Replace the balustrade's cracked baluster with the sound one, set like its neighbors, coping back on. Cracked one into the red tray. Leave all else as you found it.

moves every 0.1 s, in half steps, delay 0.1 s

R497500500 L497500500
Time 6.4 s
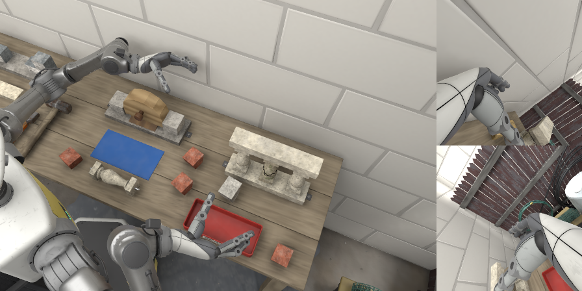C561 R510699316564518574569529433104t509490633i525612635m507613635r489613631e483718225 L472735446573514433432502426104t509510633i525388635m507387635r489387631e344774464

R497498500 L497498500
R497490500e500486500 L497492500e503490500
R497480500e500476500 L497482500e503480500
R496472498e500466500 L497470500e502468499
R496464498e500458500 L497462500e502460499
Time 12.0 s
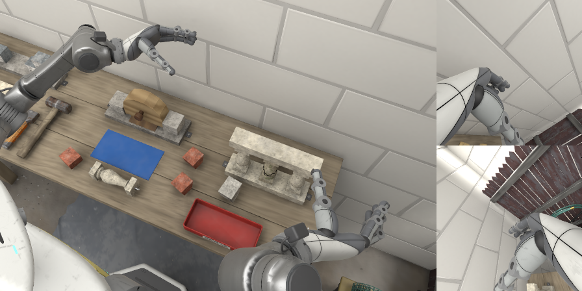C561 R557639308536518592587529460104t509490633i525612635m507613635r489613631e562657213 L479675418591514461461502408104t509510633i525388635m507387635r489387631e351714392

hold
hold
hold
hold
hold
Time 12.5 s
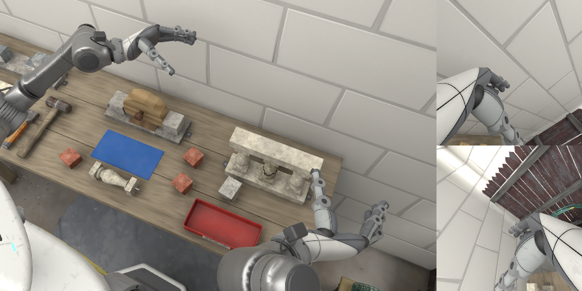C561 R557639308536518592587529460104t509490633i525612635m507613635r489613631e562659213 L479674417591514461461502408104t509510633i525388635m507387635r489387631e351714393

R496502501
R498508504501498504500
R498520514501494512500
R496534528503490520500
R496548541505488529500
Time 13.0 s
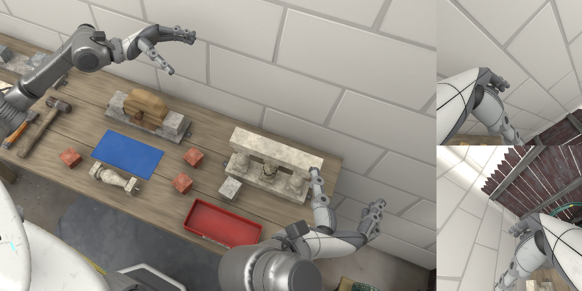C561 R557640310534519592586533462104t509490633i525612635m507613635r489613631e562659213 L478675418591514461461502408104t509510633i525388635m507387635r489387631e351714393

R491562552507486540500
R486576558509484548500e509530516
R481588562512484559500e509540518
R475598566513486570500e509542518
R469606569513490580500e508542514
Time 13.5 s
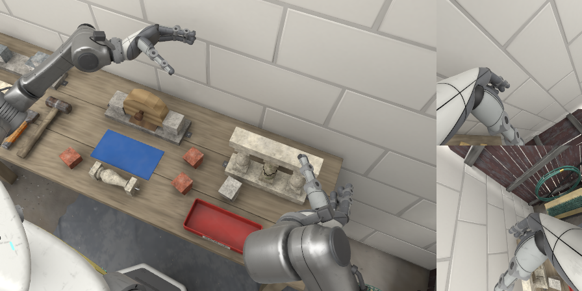C561 R554658325514521597571566476104t509490633i525612635m507613635r489613631e564665216 L478675418591514461461502408104t509510633i525388635m507387635r489387631e351714393

R462610569514496588500e507544520
R459612566513502593500e506550521
R457614563510510600500e505554524
R459616559507518602500e504552525
R463614553502524602500e502550523
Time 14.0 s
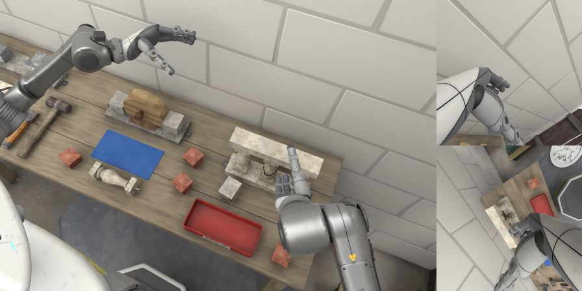C561 R544687343500513599499599487104t509490633i525612635m506613635r489613631e566678220 L478675418591514461461502408104t509510633i525388635m507387635r489387631e351714393

R466616548498530600500e501550524
R471620542495536596500e498552527
R478622534490540590500e498548524
R482622526487540582500e497544522
R484620519485540574500e495542524
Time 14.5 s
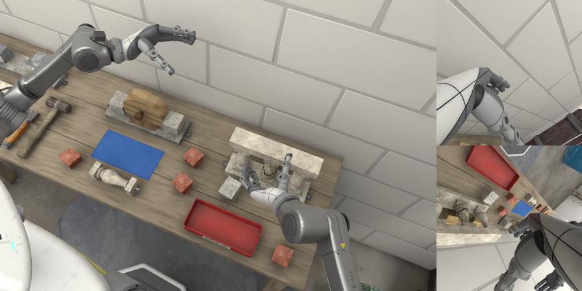C561 R537718356517522596420560501104t509490633i525612635m506613635r489613631e566691226 L478675418591514461461502408104t509510633i525388635m507387635r489387631e351714393

R487616510484540565500e496536521
R488610501484538555500e494534519
R490598497484534545500e495530516
R492584493485528534500e496522515
R494564492489522526500e498514514
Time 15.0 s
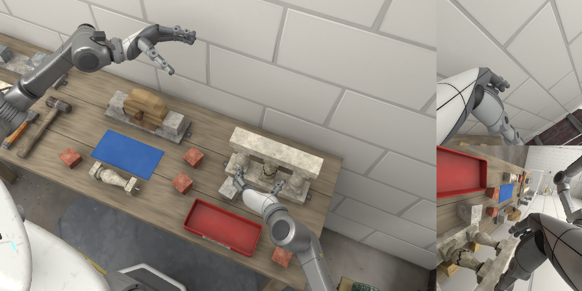C561 R535748358530548583405511528104t509490633i525612635m506613635r489613631e564701231 L478675418591514461461502408104t509510633i525388635m507387635r489387631e351714393

R494546492492516516500e500508510
R498526494494508509500e500502507
Re502498506
hold
hold
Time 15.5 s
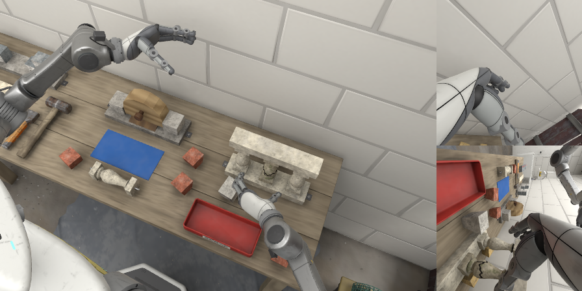C561 R535759357532558575408500539104t509490633i525612635m506613635r489613631e563703232 L478675418591514461461502408104t509510633i525388635m507387635r489387631e351714393

hold
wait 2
R496500498
hold
R498502497
hold
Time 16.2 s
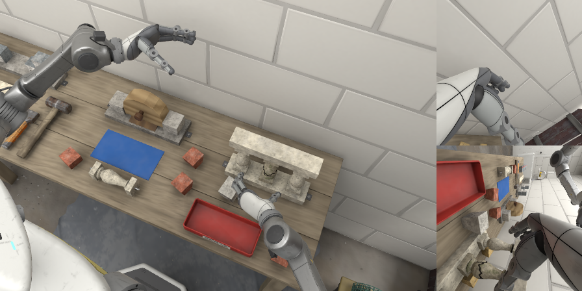C561 R535759357532558575408500539104t509490633i525612635m506613635r489613631e564702232 L478675418591514461461502408104t509510633i525388635m507387635r489387631e351714393

hold
L500504497501500502500
Rt501503501i500496501m500496500r500496500 L518518494503502508500t501496501i500504501m500504500r500504500
Rt501507501i500493501m500493500r500493500 L540536490506504515500t501495501i500505501m500505500r500505500
Rt502510501i500490500m500490500r500490500 L560554487510506523500t501495500i500505500m500505500r500505500
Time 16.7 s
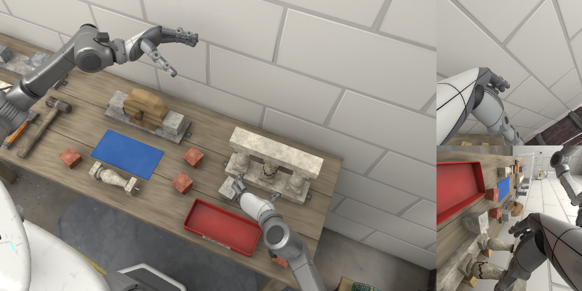C561 R535759357532558575408500539103t509491633i525610636m506611635r489611631e564703232 L481677417590518461460502409102t509508634i525390636m506389635r489389631e352713393

Rt502511500i500490499m500489500r500489500 L570566483511508527500t501496500i500504500m500505500r500505500
Rt502509499i500491499m500489500r500489500 L572568476512510529500t501497500i500503500m500504500r500504500
Rt501503500i500497500m500495500r500495500 L571568471512510529500t500494501i500503501r500503500
Rt500503500i500496500m500496500r500496500 L570568467512508529500t500499500i500500499
Rt500503500m500499500 L569568463510506530500t500498500i500501500m500501500
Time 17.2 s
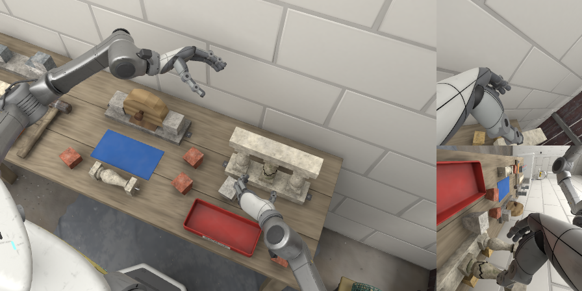C561 R535759357532558575408500539077t511504634i525597635m506597635r489597631e564703232 L500696411579543456452500412089t510501634i525396636m506396635r489395631e366709397

Rt500509500i500494500m500498500 L569566458510506530500t500493500i500503500m500503500e579482505
Rt500501500i500499500 L567566457512504529500t500501500i500501500m500501500e583484500
Rt500499500 L566566455513500528500e585484496
Ri500502500 L566566455513498528500m500499500
L566566455514492525500i500499500m500499500
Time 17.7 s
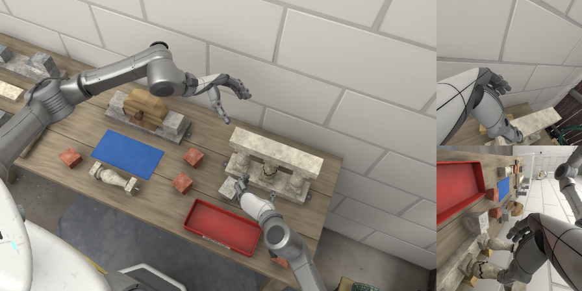C561 R535759357532558575408500539070t512508634i525594635m506595635r489595631e564703232 L518715400563566459449495414087t510501634i525397636m506397635r489395631e387705398

L563562457516486518500
L552552466514484509500
L538536477511484502500
L517518490
L502506496503496500500
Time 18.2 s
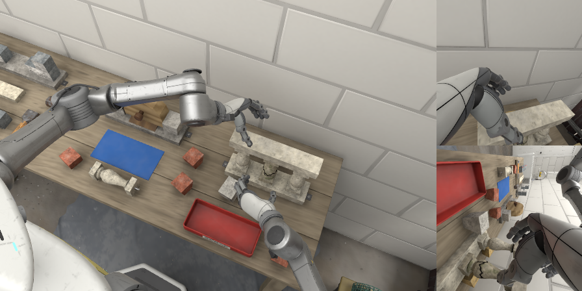C561 R535759357532558575408500539072t511507634i525594635m506595635r489595631e564702232 L533728392559576474460500408089t510501634i525396636m506396635r489395631e405704393

hold
hold
L499500498
hold
L506510495t500499500i500503500m500504500r500504500
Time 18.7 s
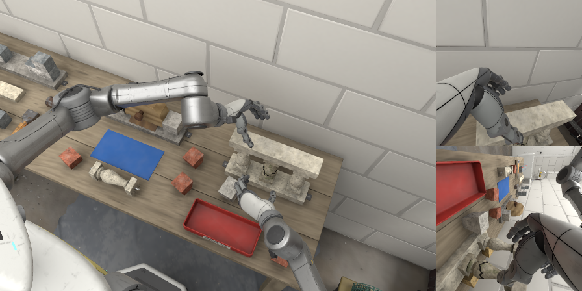C561 R535759357532558575408500539072t511507634i525594635m506595635r489595631e564703232 L533729393559577475461500408089t510501634i525396636m506396635r489395631e407704393

L519526488t501497500i500504500m500505500r500505500
R501504504 L531544484i500504500m500505500r500505500e531522474
R506512515 L540554483t500497500i500504500m500504500r500504500e538520471
R510520523 L543556480t500497500i500503500e540498480
R509522526 L538550481500500497500e540476490
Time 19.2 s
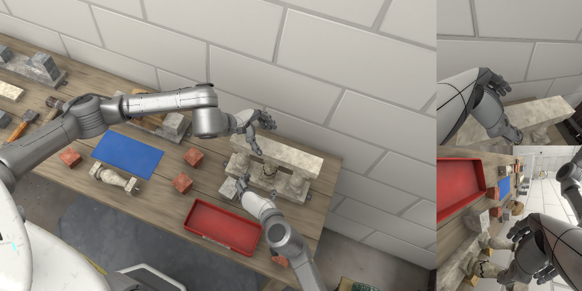C561 R536761359532558575408500539072t511507634i525594635m506595635r489595631e563704233 L541738389559577474460500408080t511498634i525402636m506402635r489402631e412708388

R509520526 L531544484t500497500i500504500m500504500r500504500e538468494
R509520526502502499500 L524536489t500497500i500504500m500505500r500505500e534472492
R509520526 L516526491i500504500m500505500r500505500e530480493
R511520524 Lt500497500i500504500m500505500r500505500e516490495
R507516520 L499500498t501497500i500504500m500505500r500505500
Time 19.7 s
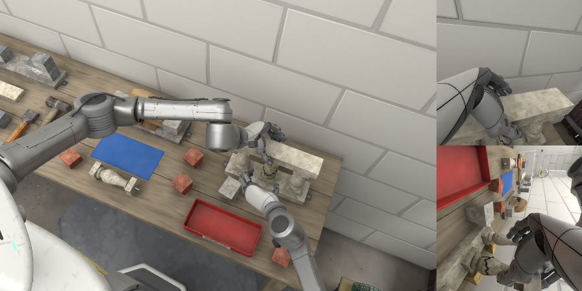C561 R539766366532557575408500540072t511507634i525594635m506595635r489595631e561712238 L549748386560576475460500408070t511494634i525407636m506408635r489407631e421702386

Li500504500m500505500r500505500
Lt501497500i500505500m500505500r500505500
Lt501497500i500505500m500505500r500505500
Lt501496500i500505500m500505500r500505500
Lt501496500i500505500m500505500r500505500
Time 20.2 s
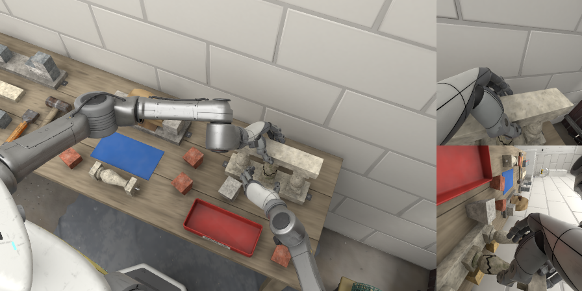C561 R540768368533557575408500540072t511507634i525594635m506595635r489595631e559715240 L549748386560576475460500408059t512490634i525414636m506416635r489415631e421702386

Lt501496500i500505500m500502500r500505500
Lt500501500i500505500m501500500r499500500
Lt500499500i500501500m500501500r499500500
Lt501486499i500506499m500504499r500502500
Lt502473496i499512497m500508498r500503499
Lt503466493i499517496m500510497r501505499
Lt502467493r500505499
L497500500t503466493i499519496m499512497
Lt503467493
Lt503466493
Lt503466493
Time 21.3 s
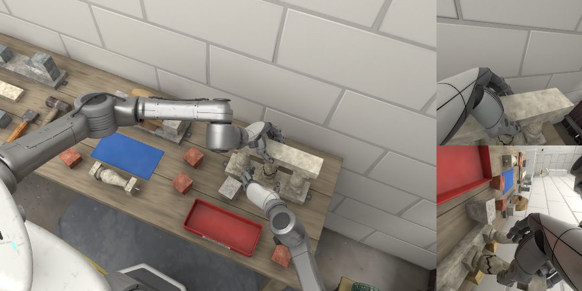C561 R540768368533557575408500540072t511507634i525594635m506595635r489595631e559715240 L549748386560576475460500408052t512487634i525419635m506419635r488418631e421702386

Lt503466493
Lt503466493
L493500498t503466493
Lt503466493
Lt503466493i498519496
Lt502466493
Lt502466493
R500502503 L496498498t502466493m500512497
R504512515 L496482498t502466493
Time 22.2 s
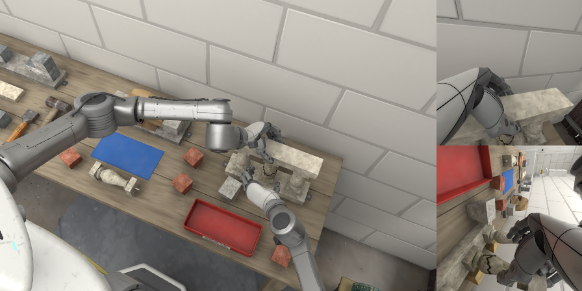C561 R540768368533557575408500540072t511507634i525594635m506595635r489595631e559715240 L548748386560576475460500408052t512487634i525419635m506418635r488418631e421702386

R509522528 L496464498t502466493
R515530539 L496446498t502466493
R514532542 L490434500t502466493m500511497
R513532540 L474426509t502466493
R513528538500500500500t500501500i500498500m500498500r500498500 L456428521t502466493i499518496
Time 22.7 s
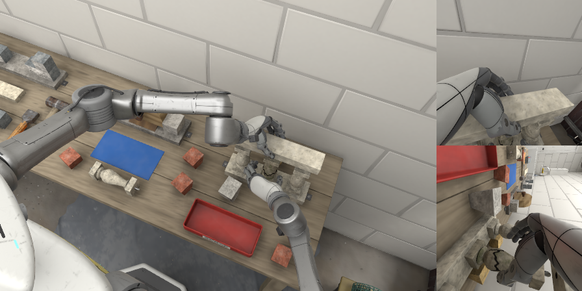C561 R544775377532557575408500540072t511507634i525594635m506595635r489595631e556723247 L548739386560576475461501408052t512487634i525419635m506419636r488419631e421698388

R511526532t501505500i500495500m500495500r500495500 L432440539t502465493
R506522525i500495500m500495500r500495500 L415454550t502466493e426486541
R504512515i500495500m500495500r500495500 L404462555t502466493e415490540
Rt501504500i500495500m500495500r500495500 L404464552t502466493e414486535
Rt501504500i500495500m500495500r500495500 L417466546t502466493e423482528
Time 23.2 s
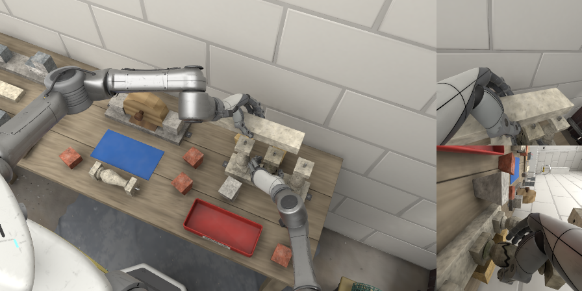C561 R547780384532557575408500539061t512512634i525589635m506589635r489589631e551729255 L529727398560576475461501408052t512487634i525419635m506419636r488419631e404693398

Rt501504500i500495500m500495500r500495500 L434470535t502466493e440482520
Rt501504500i500495500m500495500r500495500 L462482519t502466493e468486511
Rt501504500i500495500m500495500r500495500 L485492506t502466493e492492503
Rt500499500i500495500m500495500r500495500 Lt502466493e503496500
R496500498t500499500i500495500m500495500r500495500 Lt502466493
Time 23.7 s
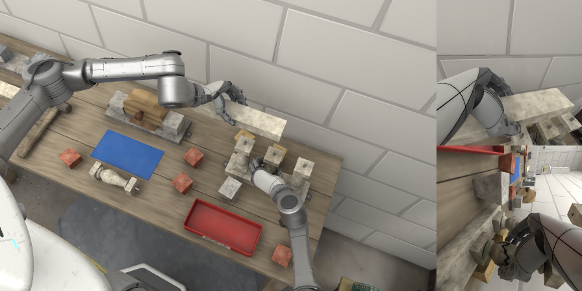C561 R547780384532557575408500540048t513517634i525581635m506581635r489582631e552729255 L518723405560576475460500408052t512488634i525419635m506419636r488419631e390690403

Ri500501500m500495500r500495500 Lt502466493
Ri500501500m500495500r500495500 Lt502466493
Rm500495500r500495500 Lt502466493
Rt500502500m500499500 Lt502466493
Rt501514499i500493499m500497499 Lt502466493
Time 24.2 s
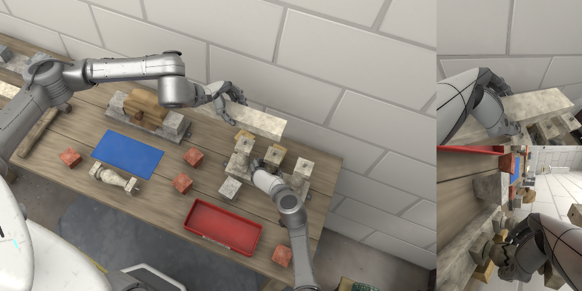C561 R547780384532557575408500540047t513515634i525581635m506575636r489574631e552729255 L518723405560576475460500408052t512488634i525419635m506419636r488419631e390690403

Rt502526496i499487498m500494498 Lt502466493
Rt503533492i499483496m500491496 Lt502466493
Rt502531492m500490496 Lt502466493
Rt503532492i498481496m500486496r500497500 Lt502466493
Rt502531492i498481495 Lt502466493
R496496498t502531492 Lt502466493
R498478497t502532491r500495499 Lt502466493
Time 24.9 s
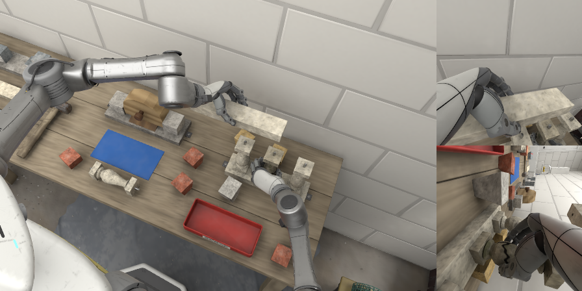C561 R547780384532557575408500540041t513519634i525578635m506575636r489571631e552729255 L518723405560576475460500408052t512488634i525419635m506419636r488419631e390690403

R496454495t502529493i498483496m500488496r500496499 Lt501466493
R489436478t502531492i498482495r500496499 Lt501466493
R478430454t502532491i498481495m499487495r500497499 Lt501466493
R467436430t502532491 Lt501466493
R460446417500502503500t502532491 Lt501466493
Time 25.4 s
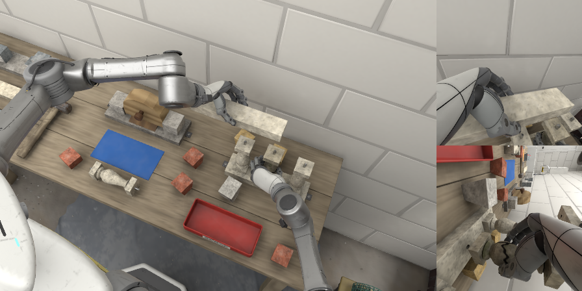C561 R545769380532558575408500540041t513519634i526578635m507575636r489570631e559718250 L518723405560576475460500408052t512488634i525419635m506419636r488419631e390690403

R458462424496508511500t502532491 Lt501466493
R460474440493514520500t502532492 Lt501466493
R467486463491520527500t502532492 Lt501466493
R470496477487522530500t502532492 Lt501466493
R474500485489520528500t502532491i497481495 Lt501466493
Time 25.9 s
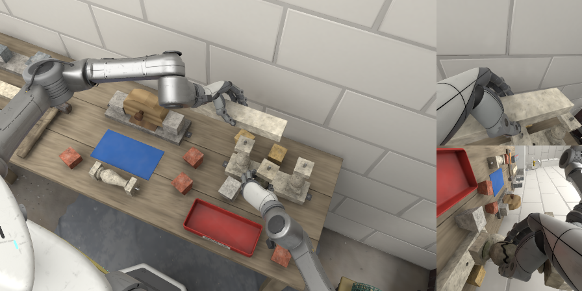C561 R536761362532565569414490549041t513519634i526578635m506575636r489569631e566700240 L518723405560576475460500408052t512488634i525419635m506419636r488419631e390690403

R476500485489520528500t502532491 Lt501466493
R477500482489522528500t502532491 Lt501466493
R477498482489522528500t502532491e509468526 Lt501466493
R475500484489522528500t502532491 Lt501466493
R476500485489520528500t502532491r500498500 Lt501466493
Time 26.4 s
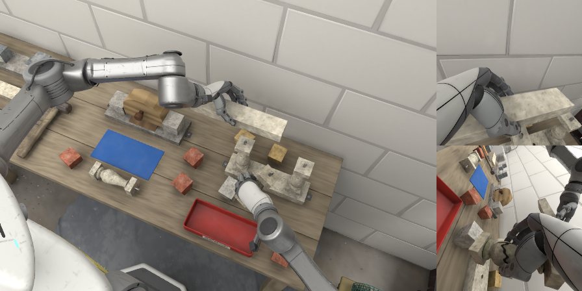C561 R530762358524580555430475567041t513519634i525578635m506575636r489569631e570690245 L518723405560576475460500408052t512488634i525419635m506419636r488419631e390690403

R478502484488520527500t502532491 Lt501466493
R477502482488522527500t502533491r500499500 Lt501466493
R477500482489524528500t502532491r500501500 Lt501466493
R477500482489522528500t501533491 Lt501466493
R477502482489522528500t501532491r500499499 Lt501466493
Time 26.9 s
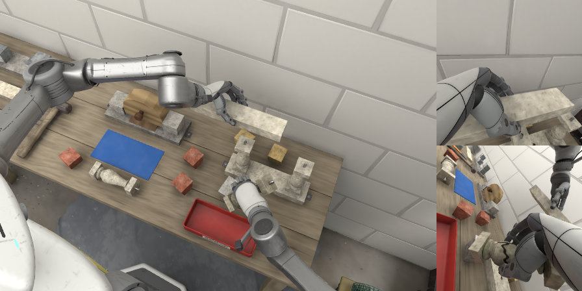C561 R524764354511590542454468583041t513519634i525578635m506575636r489570632e570688246 L518723405560576475460500408052t512488634i525419635m506419636r488419631e390690403

R478502484489522528500t501532491r500497499 Lt501466493
R478502484491522527500t501532491r500496499 Lt501466493
R478502484489522526500t501533491 Lt501466493
R477504482488522527500t501533491r500498499 Lt501466493
R478502484489522528500t501533491r500499500e497506500 Lt501466493
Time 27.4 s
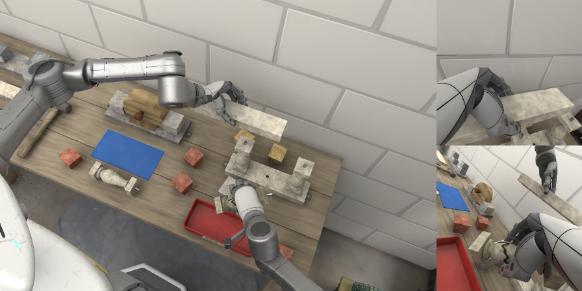C561 R519765350494595531481468593041t513519634i525577635m506574636r488569631e570689245 L518723405560576475460500408052t512488634i525419635m506419636r488419631e390690403

R478502484489522528500t501533491e498506497 Lt501466493
R480504483489522528500t501533491r501498499e498506497 Lt501466493
R480504483489522528500t501533491m501488496r501499499e498506497 Lt501466493
R480502483491522527500t500533491e496508495 Lt500466493
R477504482489522526500t500533491r500497499 Lt500466493
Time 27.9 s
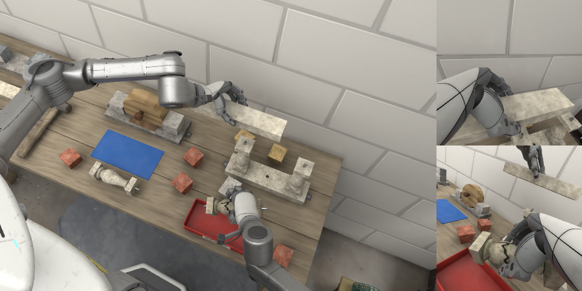C561 R513767346473593524508477597041t513519634i525577635m506574636r489570631e569692242 L518723405560576475460500408052t512488634i525419635m506419636r488419631e390690403

R478506481488522527500t500533491 Lt500466493
R478508481489522528500t500533491 Lt500466493
R480516483491520527500t500533491 Lt500466493
R482542483490518523500t500533491 Lt500466493
R485568486492516519500t500533491 Lt500466493
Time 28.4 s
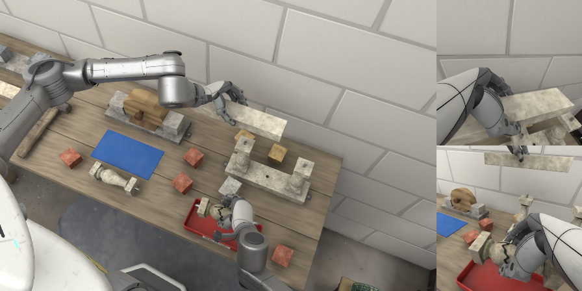C561 R507770342454586523532492594041t513519634i525577635m507575636r489570631e567697238 L518723405560576475460500408052t512488634i525419635m506419636r488419631e390690403

R488574491496510511500t500533491 Lt500466493
R494564495t500533491e479548498 Lt500466493
R498538497500500500500t500533491e489524506 Lt500466493
Rt500533491e499504506 Lt500466493
Rt500533491 Lt500466493
